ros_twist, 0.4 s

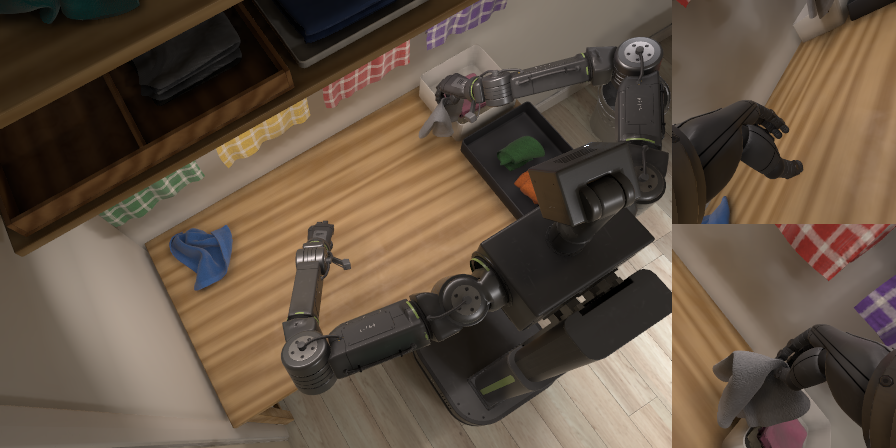R 568 -130 1039, 20 7 -98, 93 30 21, 0, tips 13 36 103, 20 48 106, 2 48 105, -10 42 102, -23 43 92. L 431 332 931, 6 -4 -100, -82 57 -7, 42, tips 12 -12 104, 18 -67 105, 3 -67 105, -10 -67 102, -23 -69 92. Base. Camera -59 452 2288, 36 -11 -93, -52 -85 -10

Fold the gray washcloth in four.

right_twist: {linear: {x: 0.035, y: -0.147, z: 0.011}, angular: {x: -0.06, y: 0.24, z: -0.34}}
right_gripper: {position: 0.000}
right_thumb: {thumb_x: 0.000, thumb_y: 0.000, thumb_z: 0.000}
right_index: {index_x: -0.002, index_y: -0.004, index_z: 0.000}
right_middle: {middle_x: 0.002, middle_y: -0.003, middle_z: 0.000}
right_ring: {ring_x: -0.001, ring_y: -0.004, ring_z: 0.001}
right_little: {little_x: 0.000, little_y: 0.000, little_z: 0.000}
left_twist: {linear: {x: 0.000, y: 0.000, z: 0.000}, angular: {x: 0.00, y: 0.00, z: 0.00}}
left_gripper: {position: 0.042}
left_thumb: {thumb_x: 0.000, thumb_y: 0.000, thumb_z: 0.000}
left_index: {index_x: 0.000, index_y: 0.000, index_z: 0.000}
left_middle: {middle_x: 0.000, middle_y: 0.000, middle_z: 0.000}
left_ring: {ring_x: 0.000, ring_y: 0.000, ring_z: 0.000}
left_little: {little_x: 0.000, little_y: 0.000, little_z: 0.000}
cmd_vel: {linear: {x: 0.000, y: 0.000}, angular: {z: 0.000}}
